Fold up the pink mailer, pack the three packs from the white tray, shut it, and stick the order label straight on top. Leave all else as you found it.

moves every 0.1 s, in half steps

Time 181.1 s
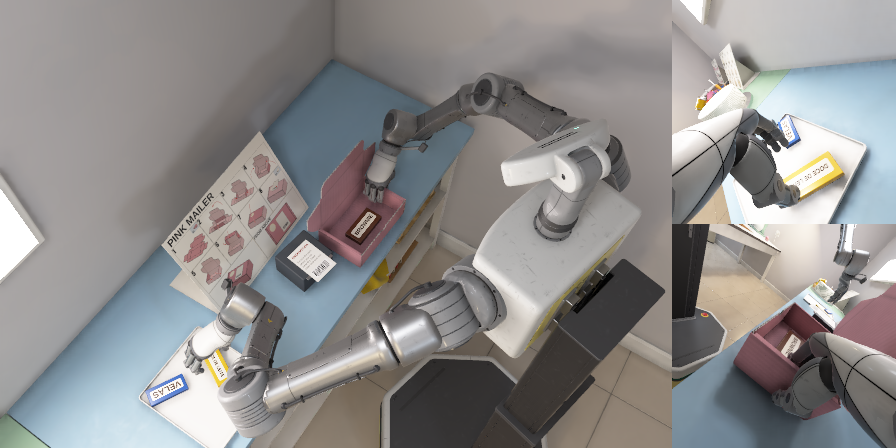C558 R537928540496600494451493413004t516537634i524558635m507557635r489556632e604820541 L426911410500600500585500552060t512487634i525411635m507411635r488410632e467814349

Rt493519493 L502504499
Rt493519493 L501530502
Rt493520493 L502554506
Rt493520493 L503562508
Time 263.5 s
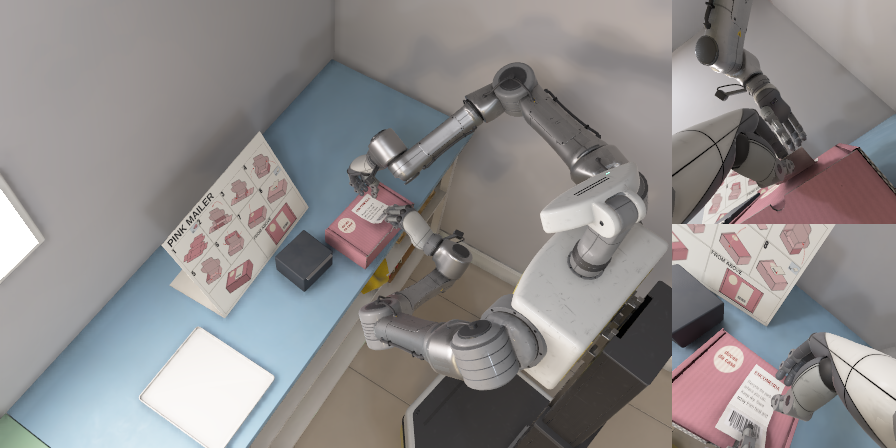C558 R526902525527595485425531558022t515532634i525570636m506570635r489570631e613813539 L541910513433553552541585467000t518454633i519443635m507452568r489453560e534876415

R488552482502500499500 Lt501480492
R501542494 L502498499t501480492
R502528496 Lt501480492
R503518498 Lt501480491
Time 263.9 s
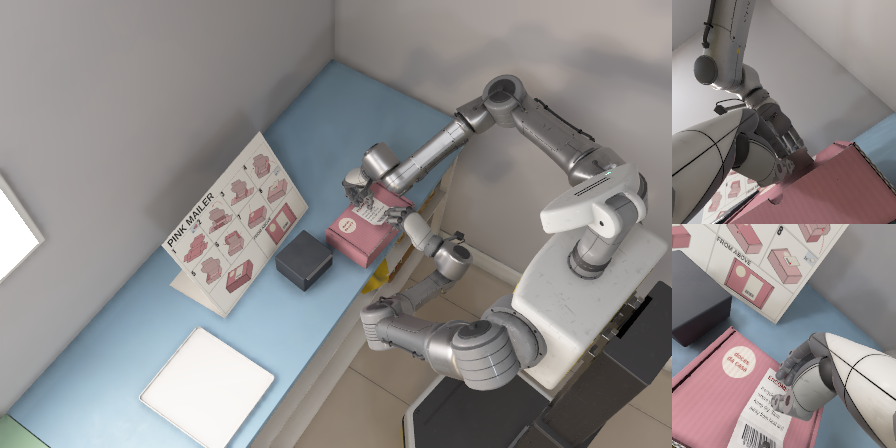C558 R524911523528595485425531559022t515532634i525570636m506570635r489570631e610819536 L542911513433553552541585467000t518454633i519444635m507452568r489453560e534877414

R502516496 Lt501480491
R507516493 Lt501480491
R514514488 Lt501480491
R517514486i501505501 Lt501480491
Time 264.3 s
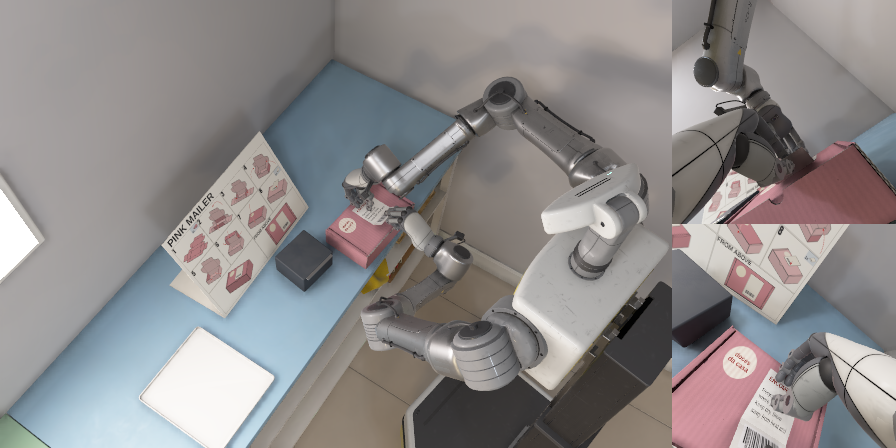C558 R524912522526595486425529559019t515532634i524566634m506569635r489570631e610820536 L542911513433553552541585467000t518454633i519443635m507452568r489453560e534877415

R518514488i501506502 Lt501480491
R515514490i501507502 Lt501480491
Rm500502501 Lt501480491
Ri501508503 Lt501480491
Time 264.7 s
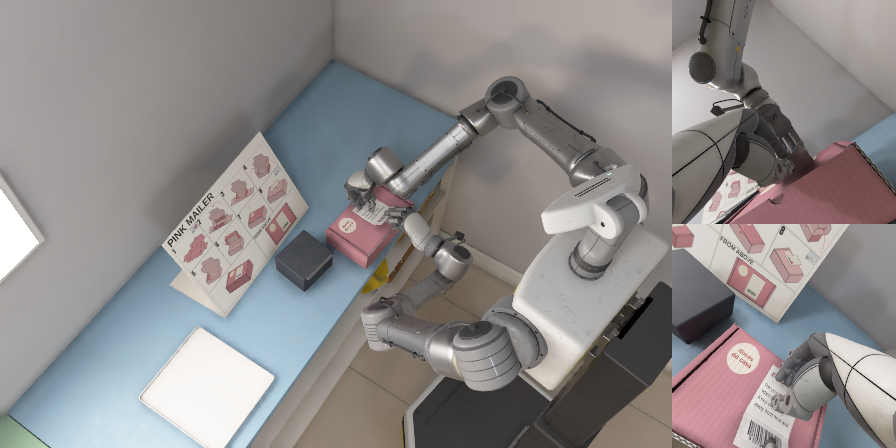C558 R525912521526596486425529559020t515532634i524566634m506569635r489570631e611820537 L542911513433553552541585467000t518454633i519443635m507452568r489453560e534877414

Lt501480491
Ri502509503m500502501 Lt501480491
Lt501480491
Ri502510502 Lt501480491i505527485
Ri501511502 L497498499t501480491
Lt501480491
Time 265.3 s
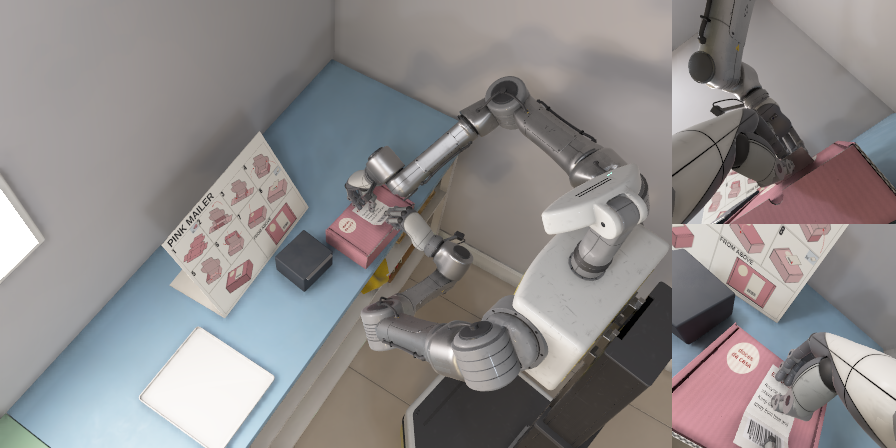C558 R525912521526596486425529559020t515532634i525567634m506570635r489570631e611820537 L542911513433553552541585467000t518454633i518444635m507452568r489453560e534877415

Ri501512503 Lt501480491
Lt501480491
Ri501512503 Lt501480491
Ri502513503m501502500 Lt500490496i502514494
L497498499t500499500i500501500
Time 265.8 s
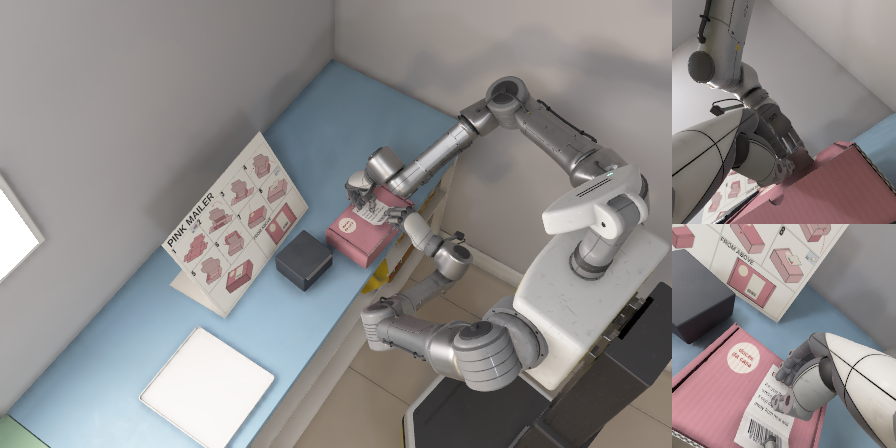C558 R526912521526596486424529559021t515532634i525567635m507570635r489570631e611820537 L542911513433553552541585467000t518454633i518443635m507452568r489453560e534877415

Ri502514503 L497496499t500501500i500499500
L496494501
Rm500500501 L496494501t500501500i500500499
Ri501515503 L497494499t500501500i500499500
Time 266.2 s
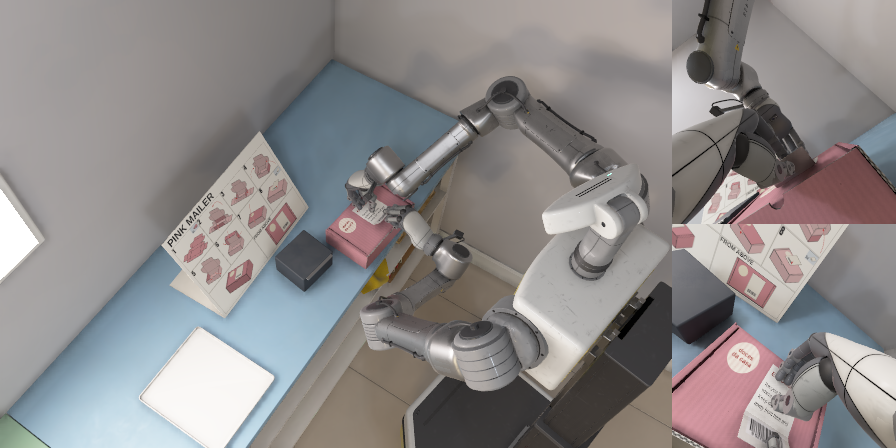C558 R526912521526596486425529559021t515532634i525567635m507570635r489570631e611820537 L541910513433553552541585467000t518456633i518441635m507452568r489453560e534876415

L497494499t499505500i499495500m500500501
Ri502516503m499500500 Lt499509500i499492500m500499504r500502505
L497496499t498510500m500500505
Ri502517503 L499498498t498510501m500502508r500501506
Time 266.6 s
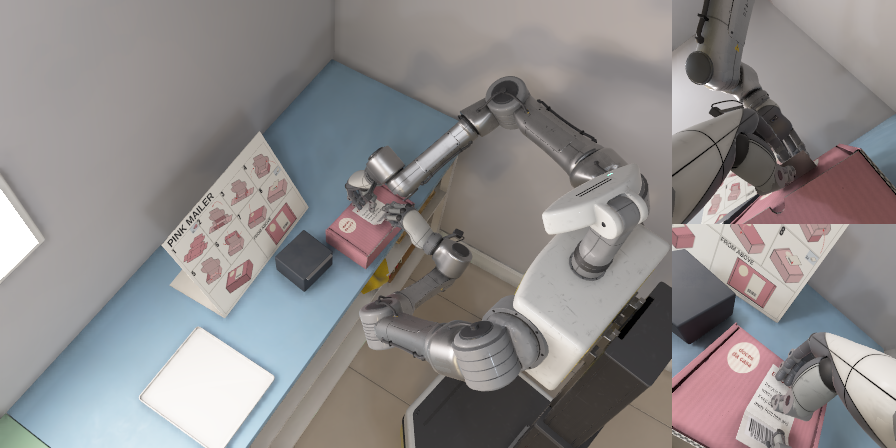C558 R526911521526596486424529559021t515532634i525568635m506570635r489570631e611820537 L541909514433553552541585467004t516463633i517434635m507451572r489455565e533876415

Lt499509502i500499501m500502506r500501506
Lt499508502m500500503
Ri502517504 Lm500500502r500501504
Ri502518504 Lm500500502r500501502
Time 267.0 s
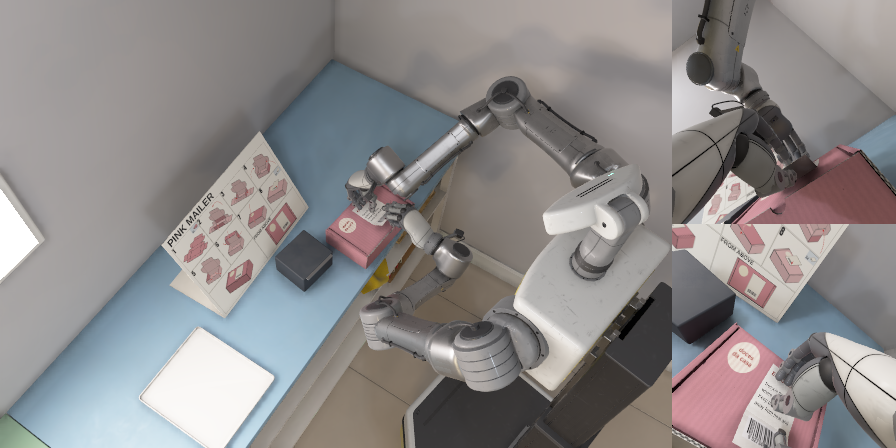C558 R526911521526596486424529559021t515532634i525568635m506570635r489570631e611820537 L541909513433553552541585467008t516468634i517433636m507453578r489456571e533876415

hold
Lm499500502
R507518496i502519502 Lt500502502
Lm500500501
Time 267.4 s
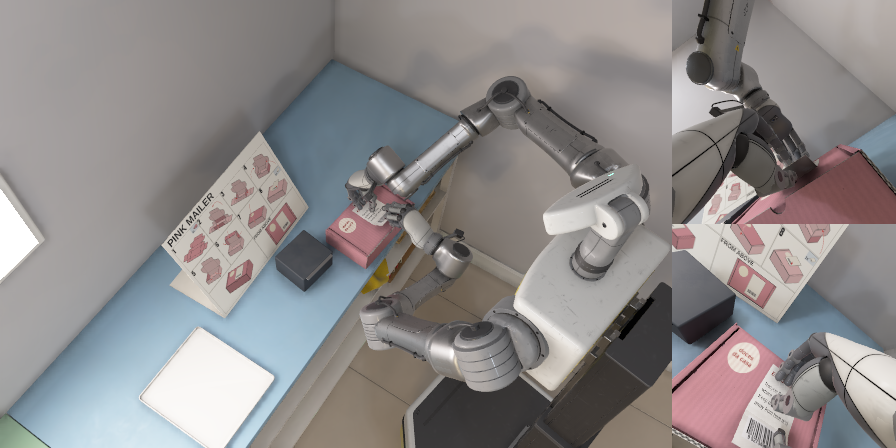C558 R526911521526596486424529559021t515532634i525568636m506570635r489570631e611820537 L541909513433553552541585467008t516468635i517434636m506453580r489457572e533876415

Ri502520502 Lt500501501
hold
Lt500502500
hold
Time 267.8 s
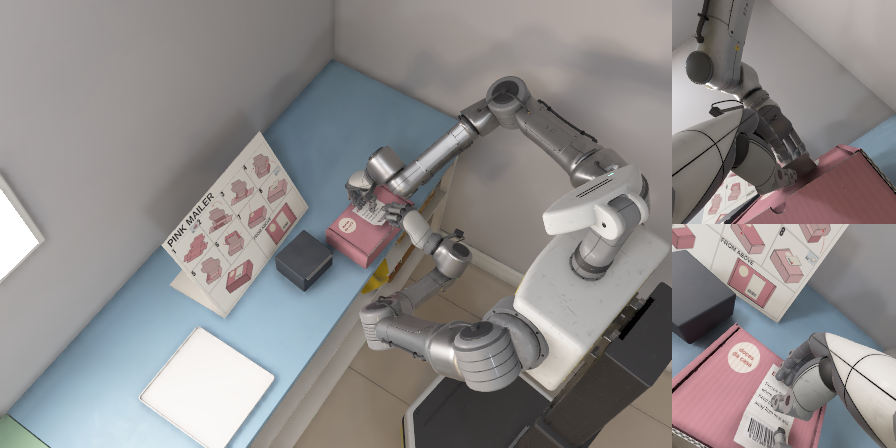C558 R526911521526596486424529559021t515532634i525569635m506570635r489570631e611820537 L541909513433553552541585467007t516467635i517434636m507453580r489457572e533876415

hold
Lt500501501
Ri503520503 Lt500501500
hold
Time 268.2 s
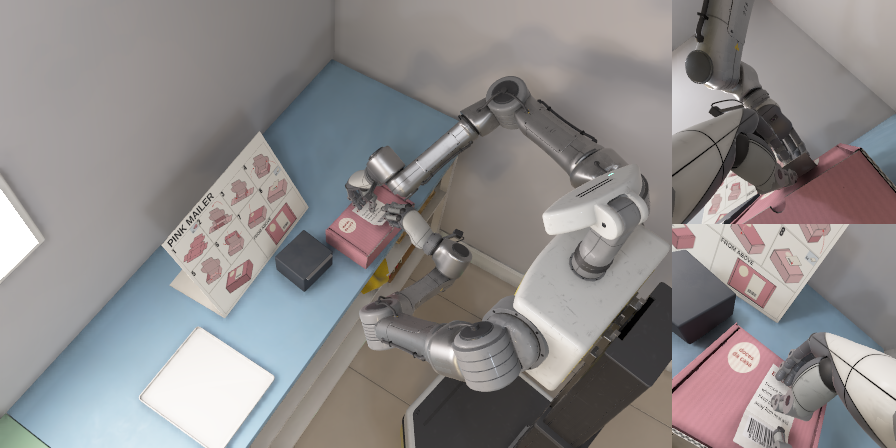C558 R526911521526596486424529559021t515532634i525569635m506570635r489570631e611820537 L541909513433553552541585467008t515468635i517434636m507453580r489457572e533876415

Lt500499500
Ri503521502 Lt500498500
hold
Lt500499499
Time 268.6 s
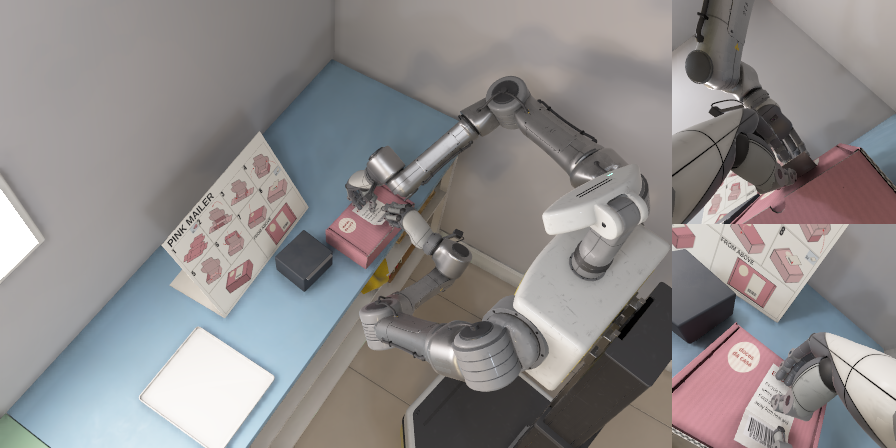C558 R526911521526596486424529559022t515532634i525569635m506570635r489570631e612820537 L541909513433553552541585467006t516466635i517434636m507453580r489457572e533876415

hold
Ri502521503
hold
hold
hold
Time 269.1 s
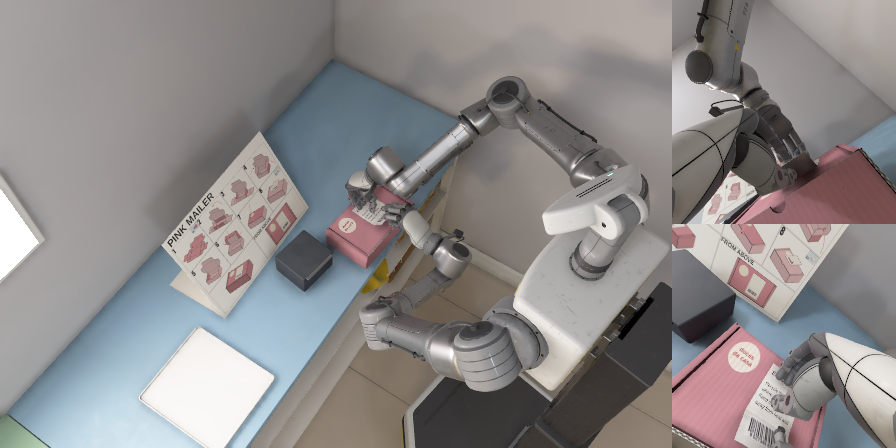C558 R526911521526596486424529559022t515532634i525569635m506570635r489570631e612820537 L541909513433553552541585467006t516466634i517434636m507453580r489457572e533876415

hold
Ri503522504
hold
Ri503521503
hold
Ri503522502
hold
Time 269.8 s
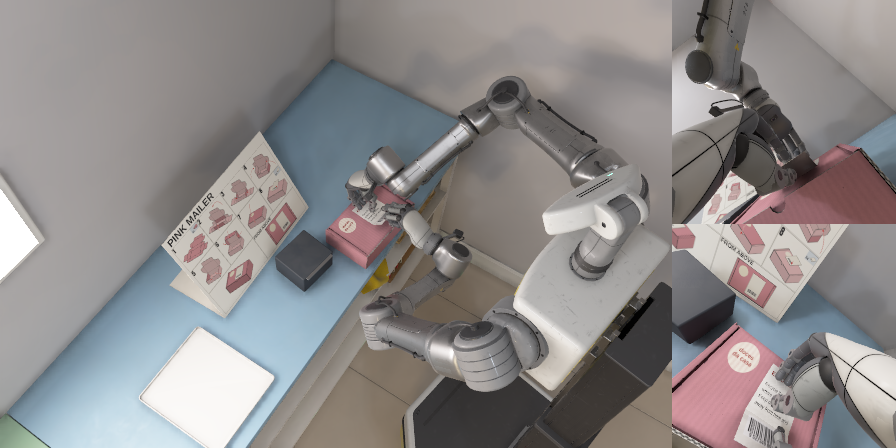C558 R526911521526596486424529559022t515532634i525569636m506570635r489570631e612820537 L541909513433553552541585467006t516466634i517434636m507453580r489457572e533876415

hold
hold
hold
hold
Ri502523503
hold
hold
Ri503523502
hold
Ri503523502
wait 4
Ri503524502
L501500497
L504500495
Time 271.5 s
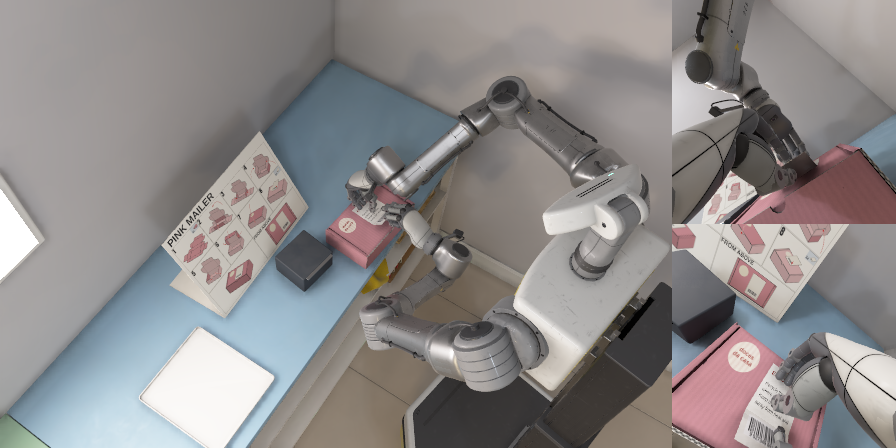C558 R526911521526596486424529559022t515532634i525570635m506570635r489570631e612820537 L541909513433553552541585467006t516466634i517434636m507453580r489457572e533876415

L507500493
L509498492
L509498492
L509500492
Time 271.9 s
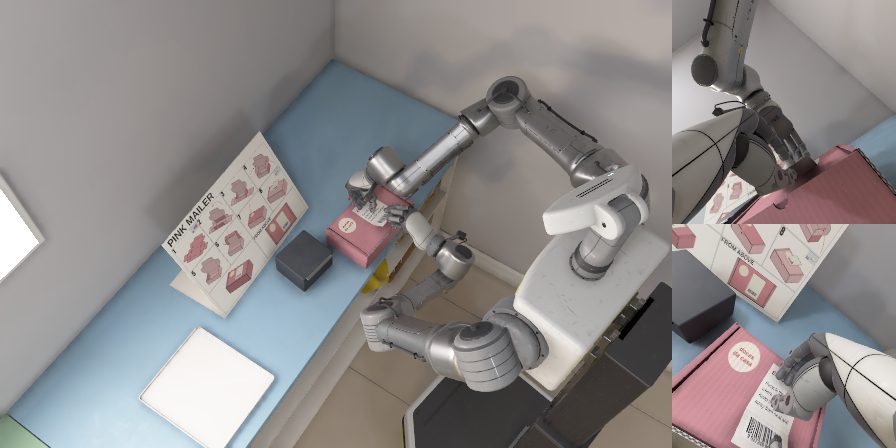C558 R526911521526596486424529559022t515532634i525570635m506570635r489570631e612820537 L543909512433553552541585467006t516466634i517434636m507453580r489457572e534877414

Ri503523503 L509500492
L509500492
L506500494
hold
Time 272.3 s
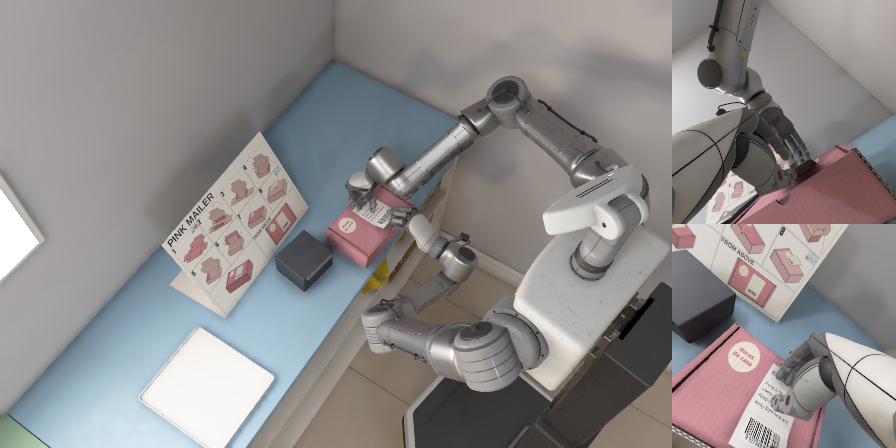C558 R526911521526596486424529559022t515532634i525570635m506570635r489570631e612820537 L545909510433553552541585467006t516466634i517434636m507453580r489457572e534878413

hold
hold
Ri503522503
L502500496
R508514495 L513498487
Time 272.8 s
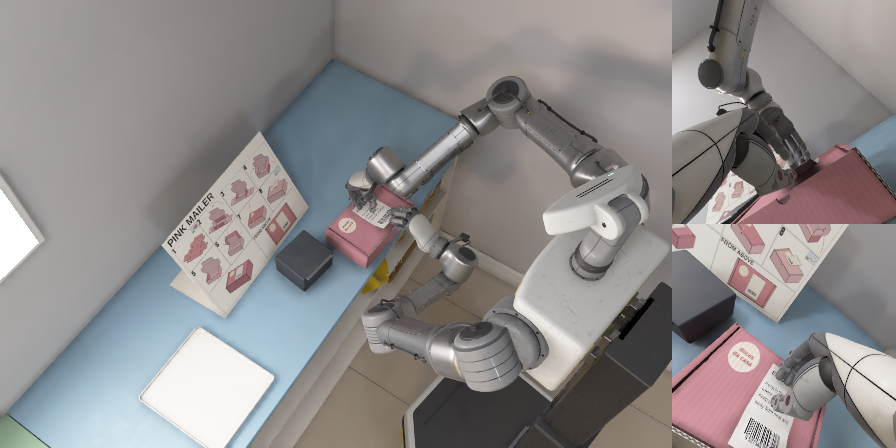C558 R526911521526596486424529559022t515532634i525569635m506570635r489570631e612820537 L545909510433553552541585467006t516466634i517434636m507453580r489457572e534878413

R512512492 L526498478
R513510491 L533496474e518522476
R513510491i502520502 L532496472e524530468
Ri502518502 L527506468e526532464
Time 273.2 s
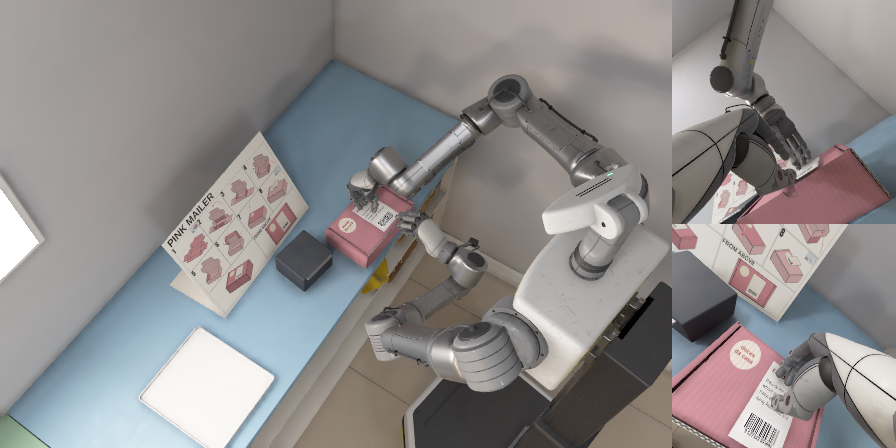C558 R527910520526596486424529559025t515532634i526575637m506570635r489570631e613820538 L551908505433553552542585467006t516466634i517434636m507453580r489457572e538882409

Ri502515501 L521518467504500502500
Ri502512501 L505534468505500504500
Ri502511501 L489548469503500505500
R505514497i501509501 L480556470503500505500
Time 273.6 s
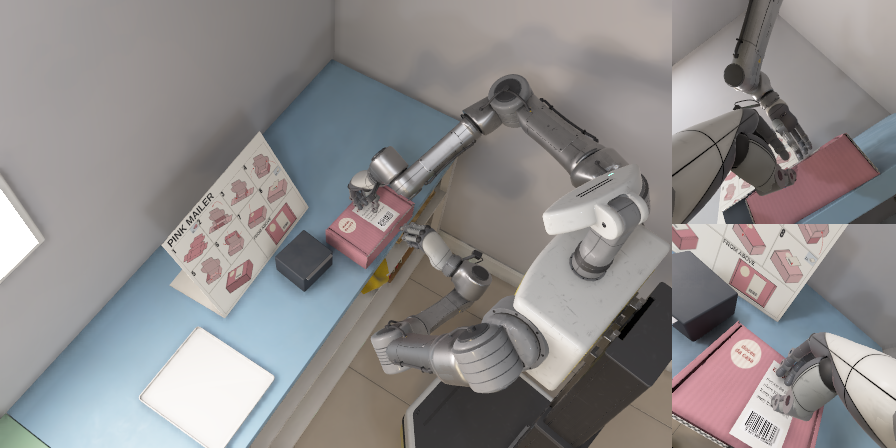C558 R527910520526596486424529559025t515531634i526576637m506570635r489570631e613820538 L553915499432550553540586469006t516466634i517434636m507453580r489457572e541886403

Ri501508501 L480554473504500507500
Ri501507500 L478542488
Ri501506500 L475528502
Ri501505500 L476518511
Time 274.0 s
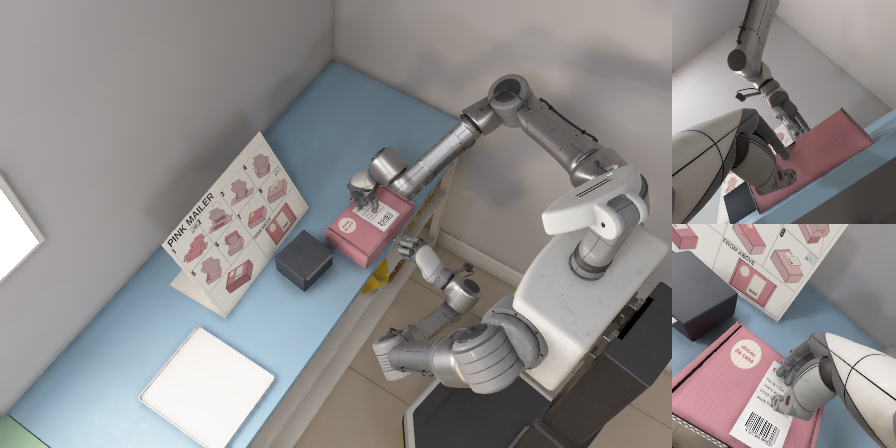C558 R527910520526596486424529559025t515531634i525576636m506570635r489570631e613820538 L548924496430547554537588471006t516466634i517434636m507453580r489457571e542888401

R510512493i501503501 L478512514500500500500
R522512483i501502501 L488504510
R538512470i500501501e513502506
R546514465i500499500 L497500499i499497500
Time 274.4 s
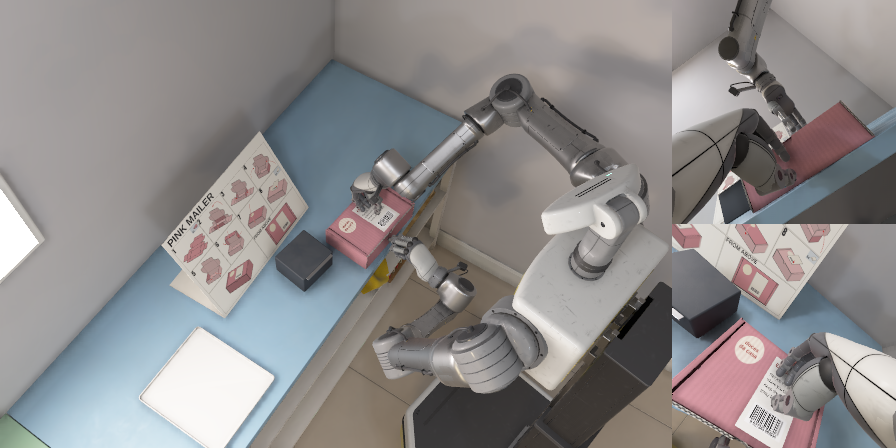C558 R530911518526596486425529559025t515531634i526575636m506570635r489570631e615820539 L546925498430547555537588471005t516466634i517436635m507453580r489457571e542887401

R546514465i500499500 Li499496500
R546514465i500498500 Li499495501
R548514464i500498500
R548510464i500499500
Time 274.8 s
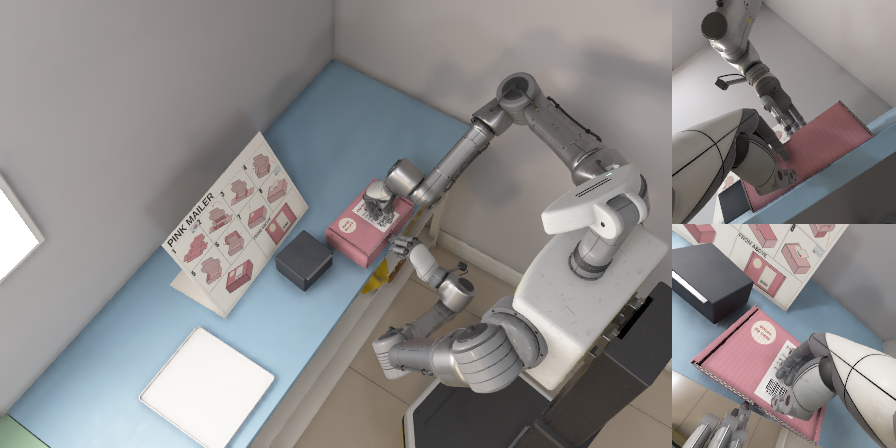C558 R539912511526596486424529559023t515531634i525571636m506570635r489570631e620821540 L546926498430547554537588471005t516466634i517436635m507453580r489457571e542887401

R543508467e512504504 Li499494501
R528508477
Ri500501501
Li499494502
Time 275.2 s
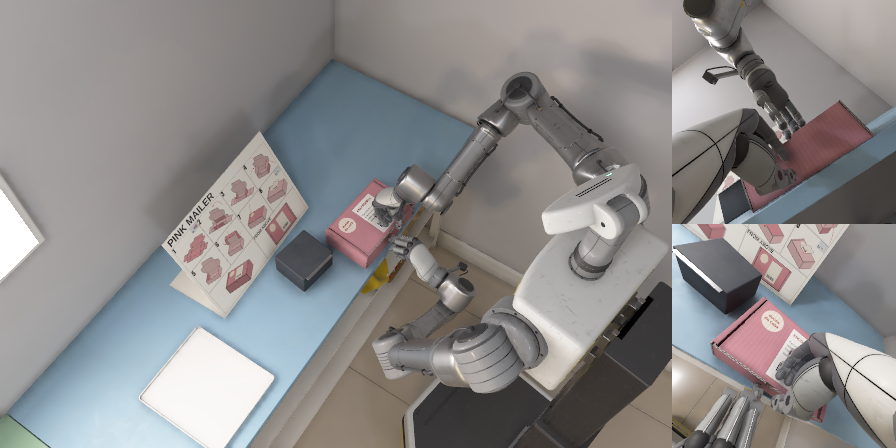C558 R544912507526595486425529559022t515531634i525569635m506570635r489570631e622821541 L546926498430547554537588471005t516466634i517435634m507453580r489457571e542888401

Li498493502
R505500497t500499500i500504501m500501500r500501500 L499496496t500503500i498489502
R508478497t499495500i500509501m500505500r500505500 L504486481t499506500i498485501
R511452502500500500500t499492500i500513500m500508500r500508500 L510472460499498498500t498509500i498480501
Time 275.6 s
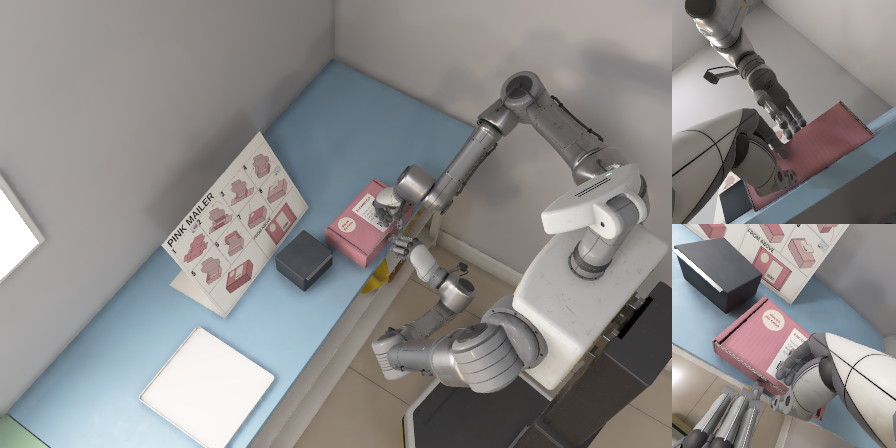C558 R545911507527595485425530559026t515530634i525572636m506572635r489572631e622820542 L546925497430547554537588471012t515468634i516427636m507453580r489457572e541888400

R524440522504500507500t498490500i500511499m500510500r500510500 L503460443497498495500t498510500i499485499e472506446
R541446548508500512500t498489500i500509499m500511500r500511500 L487454437493500490500t498511500i501493499
R554456568510500515500t498489500i500508500m500511500r500511500 L464452437486500483500t498511500i501497499
R559466579509500518500t498490500i500509500m500510500r500511500e603472523 L448452443483500478500t498511500i501496500
